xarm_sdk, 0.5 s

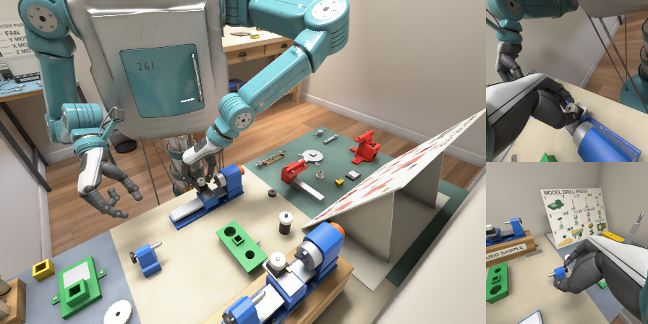R 439 -123 142, 32 56 -76, 87 -50 0, 20, tips 16 23 125, 15 72 125, 7 44 74. L 341 39 83, 1 -1 -100, 8 100 -1, 17, tips 15 -31 124, 24 -64 126, 6 -63 125. Base. Camera 833 23 503, -77 21 -61, 29 96 -3
right.set_servo_cartesian([439.1, -122.9, 142.2, -179.7, -40.2, 59.9])
right.set_gripper_position(178)
right.move_thumb(15.5, 22.8, 124.5)
right.move_index(15.2, 72.0, 125.1)
right.move_middle(6.5, 43.7, 73.7)
left.set_servo_cartesian([341.1, 39.4, 83.4, -179.7, 0.4, 175.6])
left.set_gripper_position(154)
left.move_thumb(15.3, -31.5, 123.9)
left.move_index(24.0, -64.4, 125.5)
left.move_middle(5.5, -63.3, 125.3)
base.move(0.0, 0.0, 0.0)

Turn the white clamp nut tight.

right.set_servo_cartesian([438.7, -122.4, 142.7, -179.7, -40.2, 59.9])
right.set_gripper_position(179)
right.move_thumb(15.8, 23.4, 124.6)
right.move_index(15.1, 71.8, 125.1)
right.move_middle(6.5, 43.7, 73.1)
left.set_servo_cartesian([337.7, 38.6, 82.4, -179.9, -0.3, 192.2])
left.set_gripper_position(200)
left.move_thumb(15.6, -29.1, 122.9)
left.move_index(24.0, -67.3, 125.2)
left.move_middle(5.5, -66.2, 124.4)
base.move(0.0, -0.1, 0.0)
